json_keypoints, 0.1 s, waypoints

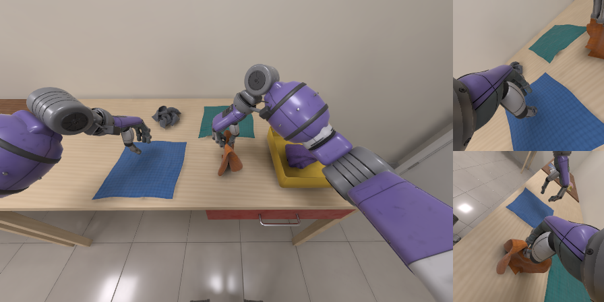R 530 -3 929, 1 -11 -99, 0 99 -11, 0, tips 16 42 122, 22 57 124, 5 57 124, -13 53 122. L 520 279 934, 1 0 -100, -99 17 -1, 34, tips 15 -22 124, 21 -71 125, 4 -72 125, -12 -72 122. Base. Head 0 48. Camera 172 0 1291, 67 0 -74, 0 -100 0
{"right": {"points": [528.5, 10.0, 1048.2, 529.6, -12.9, 930.0, 529.5, 7.0, 927.8], "thumb": [15.9, 41.9, 122.1], "index": [21.5, 56.5, 124.4], "middle": [4.7, 57.0, 124.5], "ring": [-12.9, 53.3, 121.9]}, "left": {"points": [519.4, 278.9, 1053.8, 493.3, 283.4, 933.6, 547.0, 274.2, 933.9], "thumb": [14.9, -22.1, 124.1], "index": [21.3, -71.1, 125.1], "middle": [4.3, -71.8, 125.0], "ring": [-12.4, -71.6, 121.6]}, "base": [0.0, 0.0, 0.000], "head": [0.002, 0.837]}

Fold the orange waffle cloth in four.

{"right": {"points": [508.3, -0.6, 1064.2, 508.7, -34.6, 948.7, 508.7, -15.0, 944.7], "thumb": [16.4, 51.1, 118.8], "index": [20.8, 48.6, 121.4], "middle": [3.9, 54.5, 123.2], "ring": [-12.8, 53.8, 121.7]}, "left": {"points": [520.0, 278.9, 1053.5, 493.6, 283.7, 933.4, 547.3, 274.2, 933.6], "thumb": [14.6, -22.9, 124.2], "index": [21.2, -71.2, 125.1], "middle": [4.3, -71.9, 124.9], "ring": [-12.3, -71.1, 121.6]}, "base": [0.0, -0.3, 0.000], "head": [0.004, 0.834]}
